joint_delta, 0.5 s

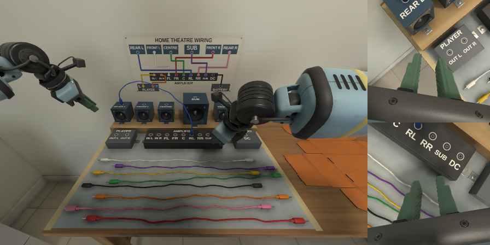R joints 142 37 -105 110 -100 64 30, 570 -113 111, 44 17 -88, 70 -69 21, 23. L joints 138 52 -94 76 -80 72 -29, 673 348 177, 40 -23 -89, -77 -62 -19, 23. Torso joints 315. Base. Head 0 37. Camera 229 0 430, 80 0 -60, 0 -100 0

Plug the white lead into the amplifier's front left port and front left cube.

R542516463456626623257500 L545496424633446610516500 T499
